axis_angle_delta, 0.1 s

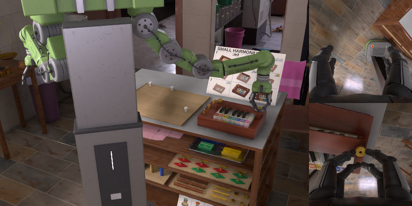R 33 -752 896, -6 3 -100, -48 -88 0, 21, tips 19 -18 146, 18 19 147, -18 7 143, -18 -7 143. L 398 348 1011, 0 0 -100, 0 -100 0, 126, tips 18 74 147, 18 -74 147, -18 -74 147, -18 74 147. Base. Camera -1388 -15 1715, 88 -13 -45, -16 -99 -4

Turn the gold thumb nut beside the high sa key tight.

right position: 0.0 -0.2 0.0; rotation: 0.01 0.00 1.00 6.0; gripper: 0.6; thumb: 0.0 0.2 -0.1; index: 0.0 -0.3 -0.1; middle: 0.0 0.0 -0.1; ring: 0.0 -0.1 0.0
left position: 0.0 0.0 0.0
base: 0.0 0.0 0.0
